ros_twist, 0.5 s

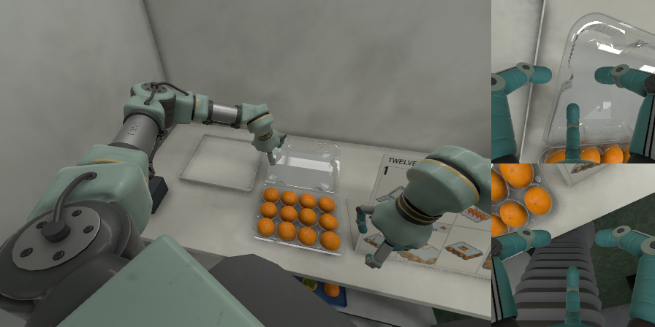R 420 -58 160, 1 0 -100, -50 -87 0, 57, tips 0 -37 138, 32 18 138, -32 18 138. L 619 344 71, 45 0 -89, 85 -32 43, 56, tips 0 36 137, 31 -18 137, -31 -18 137. Base. Head 39 46. Camera 90 52 624, 54 43 -72, 62 -78 0

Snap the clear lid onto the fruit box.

right_twist: {linear: {x: 0.000, y: 0.000, z: 0.000}, angular: {x: 0.00, y: 0.00, z: 0.00}}
right_gripper: {position: 0.057}
right_thumb: {thumb_x: 0.000, thumb_y: 0.000, thumb_z: 0.000}
right_index: {index_x: 0.000, index_y: 0.000, index_z: 0.000}
right_middle: {middle_x: 0.000, middle_y: 0.000, middle_z: 0.000}
left_twist: {linear: {x: 0.004, y: -0.023, z: 0.019}, angular: {x: 0.10, y: 0.02, z: -0.24}}
left_gripper: {position: 0.057}
left_thumb: {thumb_x: 0.000, thumb_y: 0.000, thumb_z: 0.000}
left_index: {index_x: 0.000, index_y: 0.000, index_z: 0.000}
left_middle: {middle_x: 0.000, middle_y: 0.000, middle_z: 0.000}
cmd_vel: {linear: {x: 0.000, y: 0.000}, angular: {z: 0.000}}
head: {pan: 0.00, tilt: 0.00}
